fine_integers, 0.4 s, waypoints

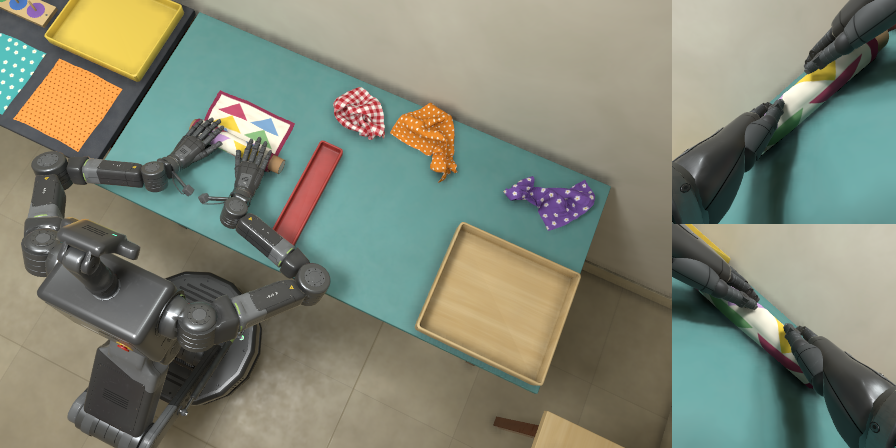R 552 -74 1, 43 9 -90, 88 19 44, 29, tips 55 104 74, 27 143 97, 4 154 102, -17 145 98, -40 123 85. L 558 89 -11, 44 -9 -89, -87 19 -45, 30, tips 55 -104 74, 27 -143 97, 4 -153 102, -17 -145 97, -40 -123 85. Base. Camera 75 -577 1626, 26 11 -96, 42 -91 1
55217,-7445,51,17716,21842,5059,2943,5495,10391,7421,2711,14299,9680,449,15369,10175,-1745,14477,9766,-3992,12261,8533,55805,8911,-1074,-17552,21764,-5090,2955,5546,-10371,7387,2666,-14343,9679,424,-15308,10219,-1740,-14477,9692,-3973,-12315,8500,0,0,0

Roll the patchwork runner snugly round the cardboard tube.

55226,-7479,-498,17698,21795,5095,3017,5501,10385,7427,2719,14302,9675,437,15293,10228,-1749,14490,9750,-3970,12221,8581,55714,8914,-1478,-17693,21891,-5038,2883,5500,-10384,7457,2671,-14283,9816,431,-15310,10215,-1753,-14518,9757,-3854,-12003,8849,-39,12,0
